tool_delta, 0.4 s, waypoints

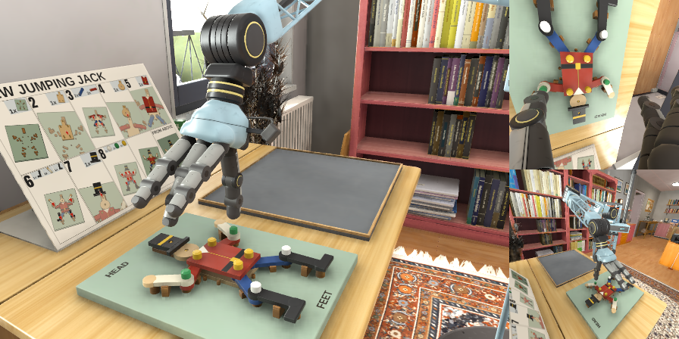R -82 291 592, -18 93 -33, -43 -37 -82, 152, tips 0 -93 176, 30 125 157, 0 90 178, -30 124 157. Base. Camera 421, 0 35 94, 100 1 0

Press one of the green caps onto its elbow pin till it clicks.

R499495510500500500499t500500500i500499500m500500500r500500500 B500500500
